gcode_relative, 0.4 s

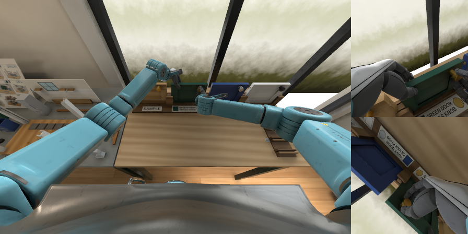R 611 -141 163, 100 1 0, 0 -5 -100, 18, tips 15 30 124, 24 63 125, 6 64 126. L 648 -19 171, 0 -42 -91, -100 0 0, 13, tips 16 -33 125, 25 -60 126, 7 -61 125. Base. Head 0 56. Camera 114 0 631, 56 0 -83, 0 -100 0

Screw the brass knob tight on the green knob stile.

T1 G91 G1 X-0.3 Y-0.8 Z-1.0 A34.5 B0.2 C0.0 S3.6
T2 G91 G1 X0.0 Y0.0 Z0.0 A0.0 B0.0 C0.0 S0.0
